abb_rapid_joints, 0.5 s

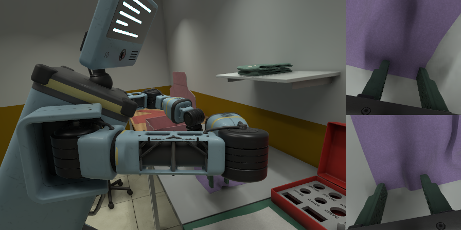R joints 116 27 -96 103 85 -82 -14, 478 -82 27, -2 1 -100, 100 1 -1, 51. L joints 118 34 -101 105 84 -79 -19, 487 138 13, 0 1 -100, -100 1 0, 42. Torso joints 354. Base. Camera 149 -725 466, 26 94 -24, 95 -29 -10
T_ROB_R: MoveAbsJ [116.3,26.6,-96.5,102.8,85.2,-82.1,-14.1], vmax, fine, tool0;
T_ROB_R: g_MoveTo 51.1;
T_ROB_L: MoveAbsJ [117.7,34.0,-100.7,105.0,84.2,-79.0,-18.8], vmax, fine, tool0;
T_ROB_L: g_MoveTo 42.1;
Set_torso [354.3];
Set_base [0.0,0.0,0.0];

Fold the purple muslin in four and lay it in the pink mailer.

T_ROB_R: MoveAbsJ [114.7,27.0,-97.2,105.1,83.0,-81.2,-11.7], vmax, fine, tool0;
T_ROB_R: g_MoveTo 41.7;
T_ROB_L: MoveAbsJ [117.5,33.9,-100.8,104.9,84.0,-78.9,-18.9], vmax, fine, tool0;
Set_base [0.0,0.1,0.0];
